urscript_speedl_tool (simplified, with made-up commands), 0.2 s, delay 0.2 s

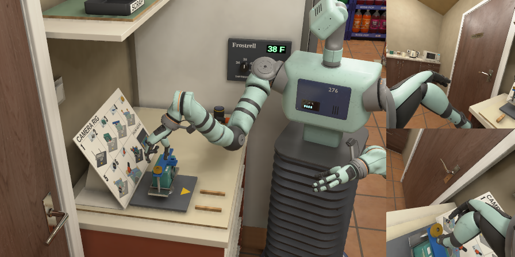R -123 753 1186, 0 100 0, -94 0 -33, 27, tips 12 12 105, 12 67 105, 5 37 62. L 368 769 1078, -87 45 19, 33 25 91, 81, tips 13 10 103, 18 -89 104, 3 -89 105. Base. Camera 952, 0 48 88, 100 1 0

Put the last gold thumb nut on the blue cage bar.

right: speedl(in_tool([-0.033, 0.001, -0.123, -0.21, 0.03, 0.31]), a=5)
right: rq_move(169)
right: set_thumb([0.000, 0.000, 0.000])
right: set_index([0.000, 0.000, 0.000])
right: set_middle([0.000, 0.000, 0.000])
left: speedl(in_tool([0.000, 0.000, 0.000, 0.00, 0.00, 0.00]), a=5)
left: rq_move(0)
left: set_thumb([0.000, 0.000, 0.000])
left: set_index([0.000, 0.000, 0.000])
left: set_middle([0.000, 0.000, 0.000])
set_base([0.000, 0.000, 0.00])
